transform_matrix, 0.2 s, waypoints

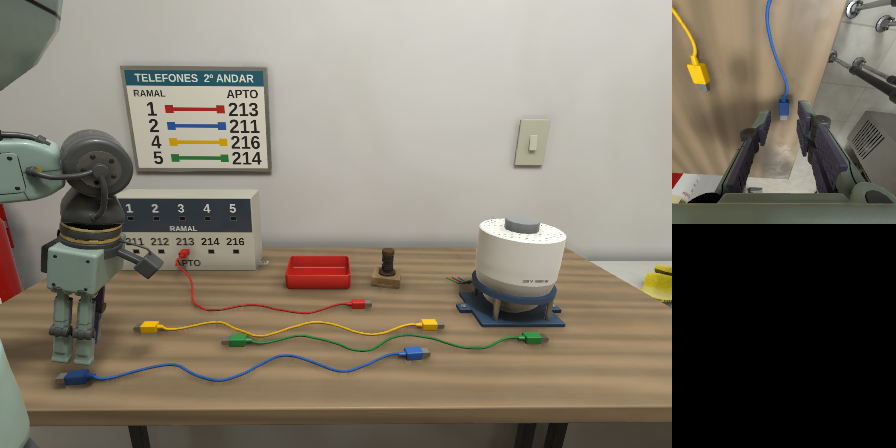R 507 148 66, -6 23 -97, -97 -25 0, 34. Base. Camera 134 -243 362, 95 12 -29, 13 -99 1
matrix: 0.248 -0.967 -0.057 0.507 -0.939 -0.254 0.233 0.148 -0.240 -0.005 -0.971 0.066; gripper: 0.034
base: 0.000 0.000 0.000

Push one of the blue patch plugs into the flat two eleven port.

matrix: 0.249 -0.967 -0.059 0.505 -0.939 -0.256 0.231 0.148 -0.239 -0.002 -0.971 0.060
base: 0.000 -0.001 0.000
